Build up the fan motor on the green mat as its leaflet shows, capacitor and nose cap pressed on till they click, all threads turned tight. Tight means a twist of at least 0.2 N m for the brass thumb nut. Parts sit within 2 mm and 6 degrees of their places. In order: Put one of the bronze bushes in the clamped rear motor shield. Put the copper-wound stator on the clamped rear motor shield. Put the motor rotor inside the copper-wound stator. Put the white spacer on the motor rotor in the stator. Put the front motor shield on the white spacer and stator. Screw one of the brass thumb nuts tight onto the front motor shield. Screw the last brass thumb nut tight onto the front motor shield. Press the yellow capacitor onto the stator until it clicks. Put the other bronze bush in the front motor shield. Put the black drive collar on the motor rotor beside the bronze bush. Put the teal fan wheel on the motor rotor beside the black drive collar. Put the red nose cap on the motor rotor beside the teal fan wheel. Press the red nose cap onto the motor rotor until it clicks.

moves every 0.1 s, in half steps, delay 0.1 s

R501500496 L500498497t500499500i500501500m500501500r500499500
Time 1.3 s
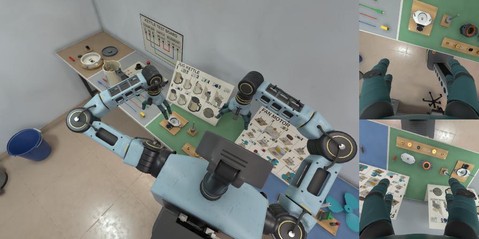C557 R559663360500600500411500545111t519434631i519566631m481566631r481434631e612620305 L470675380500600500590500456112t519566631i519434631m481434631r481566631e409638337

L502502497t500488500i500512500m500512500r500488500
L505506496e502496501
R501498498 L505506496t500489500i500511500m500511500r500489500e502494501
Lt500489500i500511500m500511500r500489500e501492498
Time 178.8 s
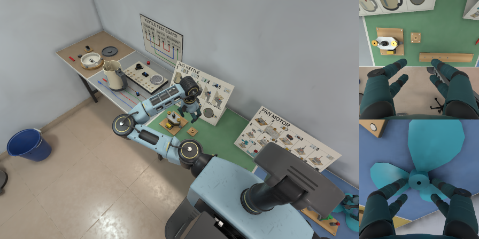C557 R726748278526596501497500600048t519468631i519532631m481532631r481468631e664663227 L512688381508600502577495436046t519531631i519469631m481469631r481531631e445653341

Rt500512500i500488500m500488500r500512500
Rt500505500i500495500m500495500r500505500
Rt500502499i500495498m500497499r500503499
Rt500505498i500489497m500494498r500506498
Rt500508498i500486496m500491497r500509497
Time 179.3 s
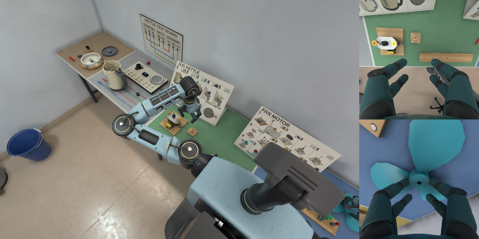C557 R726748278526596501497500600034t519475631i519526631m481522631r481478631e664663227 L512688381508600502577495436046t519531631i519469631m481469631r481531631e445653341

Ri500487496
Rt500511498i500485496m500492498r500508498
Rr500505499
Rt500510497
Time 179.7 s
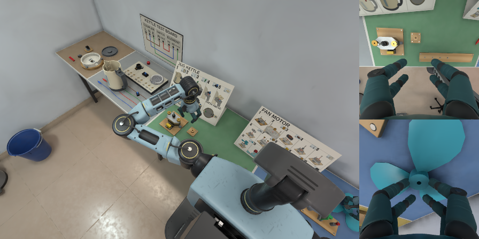C557 R726748278526596501497500600033t519476631i519525631m481513628r481487628e664663227 L512688381508600502577495436046t519531631i519469631m481469631r481531631e445653341

hold
R498494499
R498466499
R497432500502500501500
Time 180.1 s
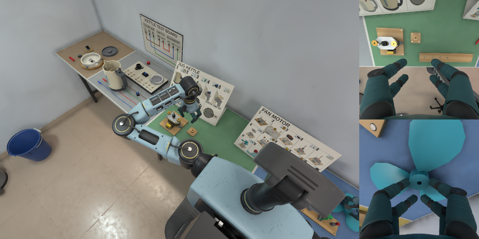C557 R726748278526596501497500600033t519476631i519525631m481510628r481489628e664662226 L512688381508600502577495436046t519531631i519469631m481469631r481531631e445653341

R489394502
R476370505500498500500e495452456
R453358512500496500500e494450455
R430358520499494502500
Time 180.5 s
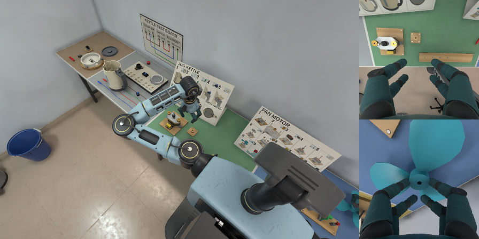C557 R724729279527596502496499600033t519476631i519525631m481510628r481489628e663655219 L512688380508600502577495436046t519531631i519469631m481469631r481531631e445653341

R404370527499494502500
R386382531499492502500
R372398536499490502500
R364410540499490502500
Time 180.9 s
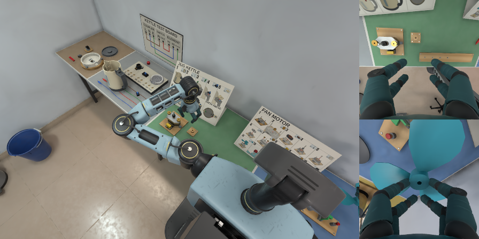C557 R707707284527596503492499600033t519476631i519525631m481510628r481489628e661650212 L512688381508600501577495436046t519531631i519469631m481469631r481531631e445653341

R356426541499490502500
R350438545499490502500
R345454545498488503500e510478533
R346470544499488504500e512478547
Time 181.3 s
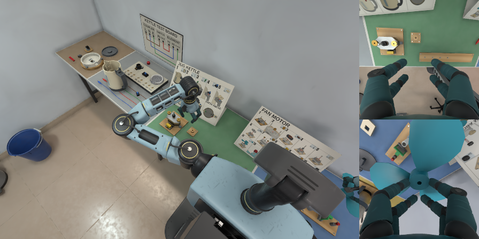C557 R682694292527596504486500599033t519476631i519525631m481510628r481489628e662647214 L512688381508600502577495436046t519531631i519469631m481469631r481531631e445653341

R361498537499488504500e512484547
R385522533
R424538520499494502500
R457542510
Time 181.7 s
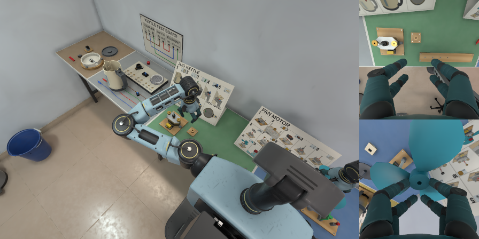C557 R659694298526596506480500598033t519476631i519525631m481510628r481489628e664645222 L512688381508600502577495436046t519531631i519469631m481469631r481531631e445653341

R483530502
R494514498
hold
hold
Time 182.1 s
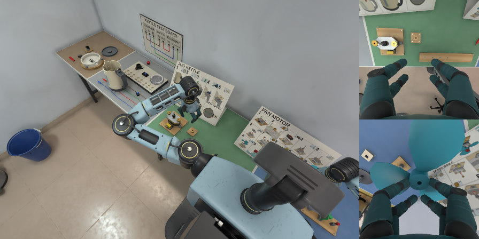C557 R655699299526596505478500598033t519476631i519525631m481510628r481489628e664646223 L512688381508600502577495436046t519531631i519469631m481469631r481531631e445653341

R498500499502500501500
hold
hold
hold
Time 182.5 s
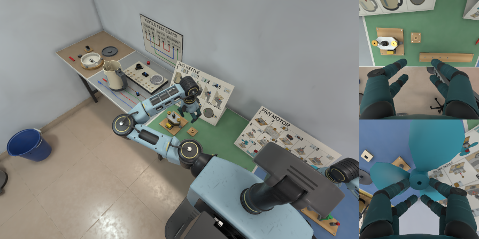C557 R655699299525597506478500598033t519476631i519525631m481510628r481489628e664647223 L512688381508600502577495436046t519531631i519469631m481469631r481531631e445653341

B500503500
B499507500
B499513500
B498519500
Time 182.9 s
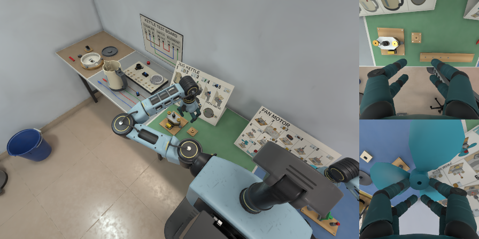C557 R653699301525597506478499598033t519476631i519525631m481510628r481489628e662647225 L510688382508600502577495436046t519531631i519469631m481469631r481531631e442653342

B498524501
B497529501
B497534501
B496538500
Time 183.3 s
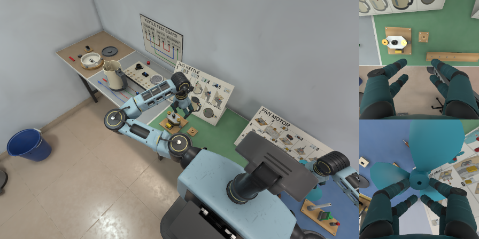C557 R643699308525597506478499598033t519476631i519525631m481510628r481489628e652647232 L500688389508600502577495436046t519531631i519469631m481469631r481531631e432653349

B496543500
B496547501
B495551501
B494555501
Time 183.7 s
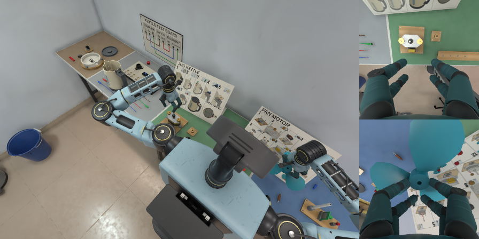C557 R627699320525597506478499598033t519476631i519525631m481510628r481489628e636647244 L483688401508600502577495437046t519531631i519469631m481469631r481531631e416653360

B494559501
B494561501
B494563501
B494566501
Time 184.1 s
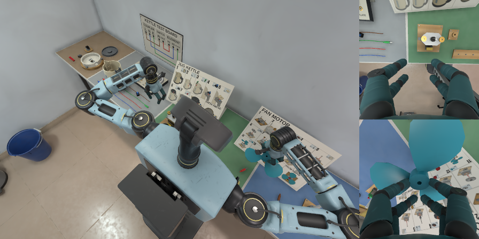C557 R605699335525597506478500597033t519476631i519525631m481510628r481489628e614647259 L461688416508600502577495437046t519531631i519469631m481469631r481531631e394653375

B494568501
B493569501
B493570501
B493571501
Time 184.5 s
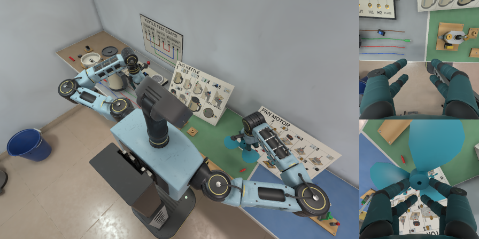C557 R580699353525597506477500597033t519476631i519525631m481510628r481489628e589647277 L436688433508600502577495437046t519531631i519469631m481469631r481531631e369653392

B494571502
B494570502
B493570501
B493569501
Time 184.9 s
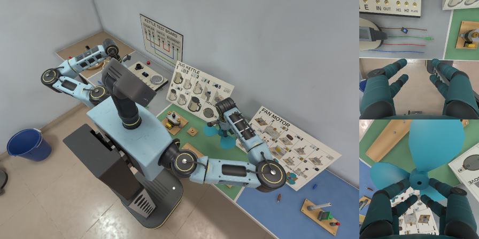C557 R554699371525597506477500597033t519476631i519525631m481510628r481489628e564647295 L410688450508600502578495437046t519531631i519469631m481469631r481531631e343653409

B493567501
B494565501
B494563501
B494560501
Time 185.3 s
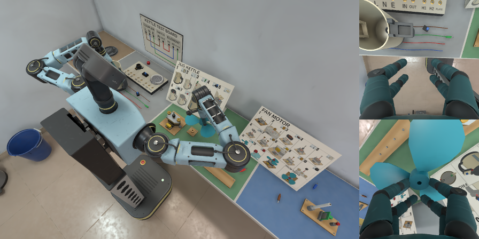C557 R530699387525597506477500597033t519476631i519525631m481510628r481489628e541647311 L386688466508600502578494438046t519531631i519469631m481469631r481531631e319653425

B494557501
B495553501
B496550501
B496546501
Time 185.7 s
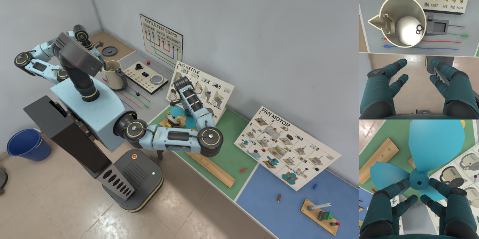C557 R511699401525597506476500597033t519476631i519525631m481510628r481489628e522647324 L366688479508600502578494438046t519531631i519469631m481469631r481531631e300653438

B496541501
B496536500
B497532500
B498527500
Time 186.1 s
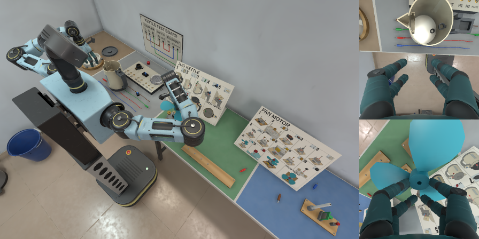C557 R497699410525597506476500597033t519476631i519525631m481510628r481489628e508647334 L352688488508600502578494438046t519531631i519469631m481469631r481531631e286653447

B498522501
B498517501
B499511500
B500505500
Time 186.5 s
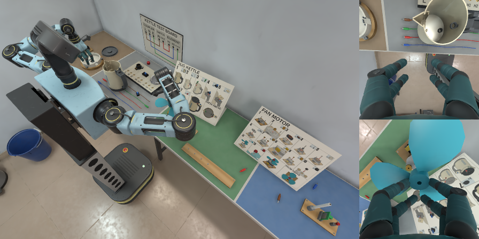C557 R491699415525597506476500597033t519476631i519525631m481510628r481489628e502647338 L346688492508600502578494438046t519531631i519469631m481469631r481531631e280653451

Rt500509498i500484495
hold
hold
hold
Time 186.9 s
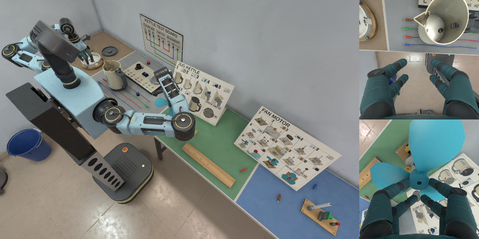C557 R491699414525597507476500597033t519476631i519525631m481510628r481489628e502647338 L346688492508600502578495438046t519531631i519469631m481469631r481531631e279653451

R500502497
R510524493500502500500
R523548490500506500500
R524564488
